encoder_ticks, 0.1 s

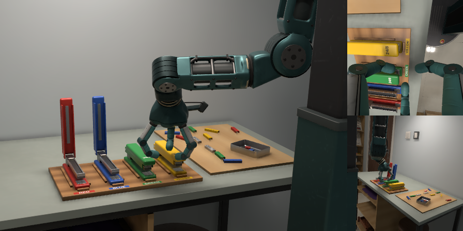R joints -69 0 87 -46 -92 -82, 272 230 79, 11 -4 -99, -87 48 -12, 46, tips 0 -32 137, 27 16 137, -27 16 137. Torso joints 836. Base. Camera -759 659 473, 89 -38 -25, -39 -92 3
1264,2044,3040,1520,996,1117,46,0,-32,137,27,16,137,-27,16,137,836,0,0,2048

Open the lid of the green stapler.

1251,2067,2961,1535,1040,1185,47,0,-31,137,27,16,137,-27,16,137,836,0,0,2048
